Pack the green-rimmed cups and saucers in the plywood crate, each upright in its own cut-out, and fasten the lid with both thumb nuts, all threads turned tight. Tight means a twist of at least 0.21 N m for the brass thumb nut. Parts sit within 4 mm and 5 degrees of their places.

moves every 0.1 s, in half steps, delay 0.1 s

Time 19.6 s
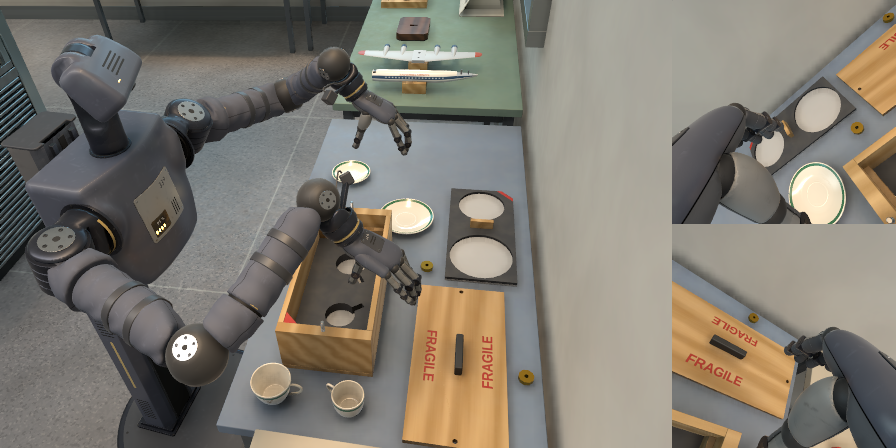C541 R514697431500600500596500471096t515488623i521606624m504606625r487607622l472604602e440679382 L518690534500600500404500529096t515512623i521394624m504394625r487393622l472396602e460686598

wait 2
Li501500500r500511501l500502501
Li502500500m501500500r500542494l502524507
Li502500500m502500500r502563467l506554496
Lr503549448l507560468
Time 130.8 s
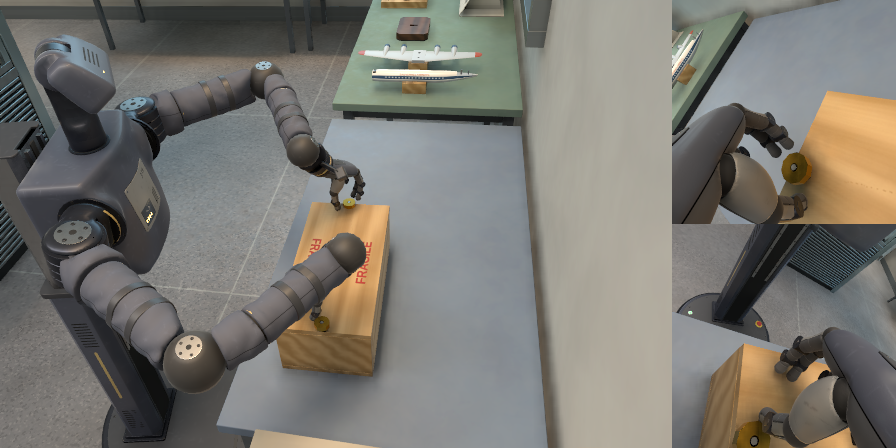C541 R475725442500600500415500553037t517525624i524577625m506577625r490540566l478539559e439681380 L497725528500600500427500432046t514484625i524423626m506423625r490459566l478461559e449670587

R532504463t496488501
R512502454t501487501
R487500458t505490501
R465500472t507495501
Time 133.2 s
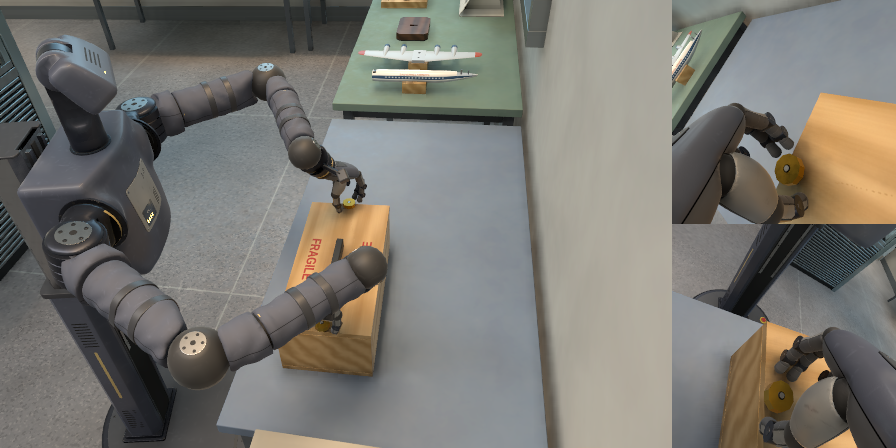C541 R482725433500600500415500553046t515516624i524577625m506577625r490540566l478539559e440680381 L497725527500600500427500432046t515484625i524423626m506423625r490459566l478461559e450670585

hold
hold
R498498499500494500500t500508500i500492500m500493500 L499498502500506500500t500491500i500509500m500508500e496490507
R499498497500488500500t500512500i500488500m500489500 L499496502500514500500t500488500i500512500m500512500
R500498500500488500500t500511500i500488500m500489500 L497496501500520500500t500488500i500513500m500512500
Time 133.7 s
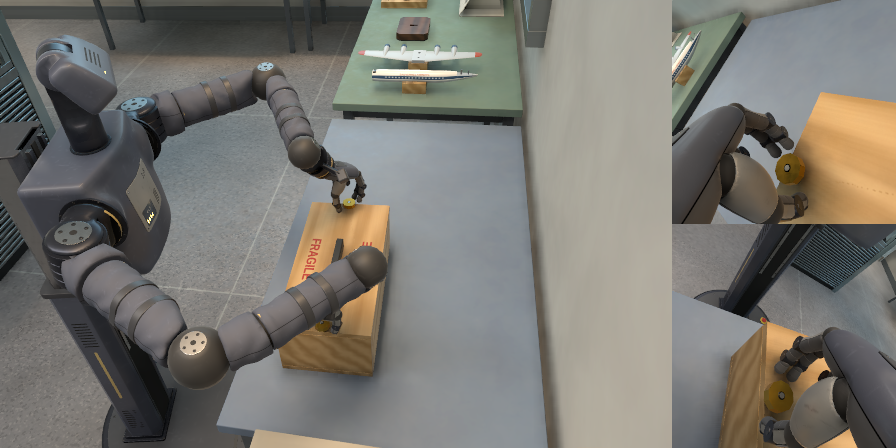C541 R482725433500600500414500551043t515517624i524575625m506575625r490540566l478539559e441679381 L497725528500600500426500433042t515482625i524425626m506425625r490459566l478461559e450669586

R499500502500490500500t500510500m500490500 L499498502500520500500t500490500i500506500m500505500
Rt500497500i500498500m500501500 L498500499500514500500t500499500i499501499m501500500
Rt501515496i498493498m500494497r500500499l500501499 Lt501484495i498511497m500508497r500500499l501500499
Rt503532487i497485494m500486493r500500497l501501498 L498500499500502500500t503469487i497520494m499516493r500500497l501500497
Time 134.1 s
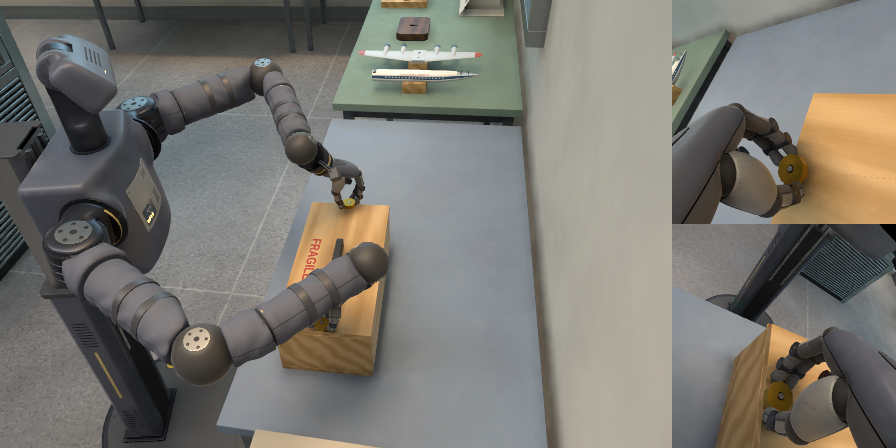C541 R482725433500600500411500545026t516524625i524565626m506566626r490540566l478539559e442679382 L497725528500600500418500443025t515472625i525432626m506434626r490459566l478461559e448668589

Rt505544479i497479492m499480491l501501497 L500500500t505461481i496526491m499521490
Rt504539482i497481493m499482492r500500497 Lt505462481r500500497l501500497
R497498501500504500500t503531488i497486495m500485494r500500497l501500498 L500498500500508500500t505461481i496526491r500500497
R497498501500522500500t503535485i497484494m500484493r500500497l500500498 L500498500500542500500t504464483i497524491m499518492l501499498
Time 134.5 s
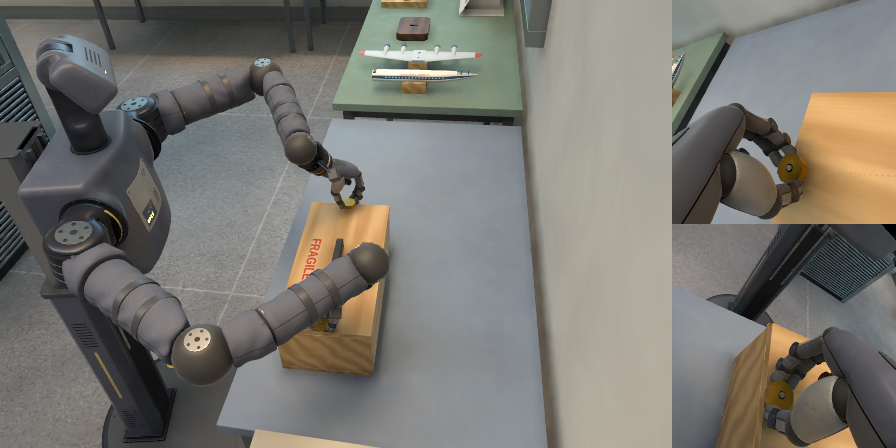C541 R482725433500600500411500545022t516528624i524563625m505565624r490540563l479540556e442679382 L497725528500600500417500444021t515470624i523433626m506436625r490460562l479461556e448668589

R497498501500542500500t504539481i497481492m500482491r500500497l500500498 L500500500499578502500t503472489i499520494m499514495r500500497l500500498e458494559
R497498501500550500500r500501497l500500498e472498468 L498500499499596502500t503476492i499517495m500511496l500500498
R497498501500550500500t505541480i497480492m500481491r500501497l500501498 L498500499500598500500t503478492i499516495m500510496r500499497l500500498
R499498502500550500500i497481492l500501498 L499500497498596499500t503477492i497516495m500511495l500499498
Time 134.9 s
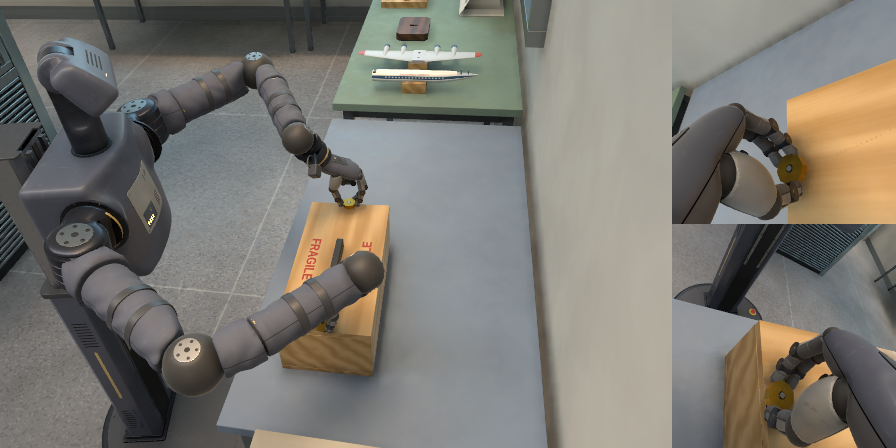C541 R482725433500600500425500566022t515527624i524563625m506565624r490540559l479540554e438680378 L497725528499600501401499489021t514471624i525433626m506436625r490460559l479460554e440667600

R497498501501548498500t505540480r500501498l500501498 L497500498497594501500t504476491e464504537
R498498499501544498500i495482493 L497500496498588499500t505472489i497518494m500513494r500499499l500499499
R498498499500542500500t506539481r500501499l500501499 L497500496498580499500t505470488i497519494m500514494l500499499
R498498499500540500500 L497500498499576502500t506467486i497520493m500515493r499499499
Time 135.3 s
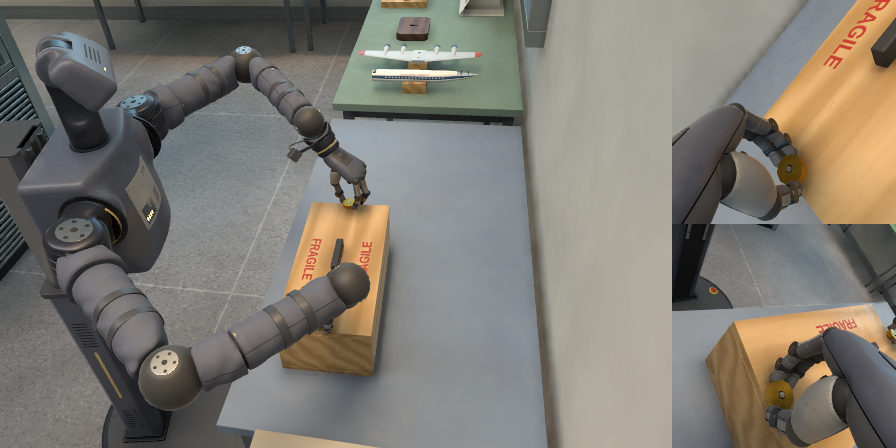C541 R482725433500600500453500588022t514528624i525563625m507566625r490541557l478541551e431679372 L498725528500600501417500555021t514471624i524434626m506436625r490459557l479459552e433667608

R500498500501538498500 L496500495499576502500r499499499
R500498500501540498500t508538483m499481492r499501499 L496498495500578500500e520542481
R500498500500544500500 L495500497499584502500
R500498500500548500500 L495500497501592503500t505468487i497519493
